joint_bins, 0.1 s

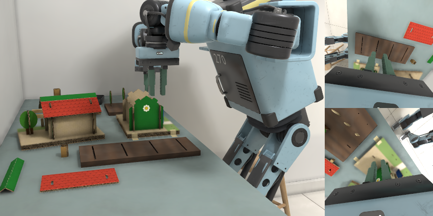R joints 110 42 -92 128 85 -89 25, 373 -148 111, 0 -1 -100, -88 48 0, 14. L joints 112 56 -79 113 93 -99 -33, 456 273 185, -1 0 -100, 100 1 -1, 20. Torso joints 430. Base. Camera 695 1144 361, -27 -93 -24, -96 28 1

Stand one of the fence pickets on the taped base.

132 140 121 129 127 133 97 33 129 128 129 128 129 127 128 46 127 128 128 128
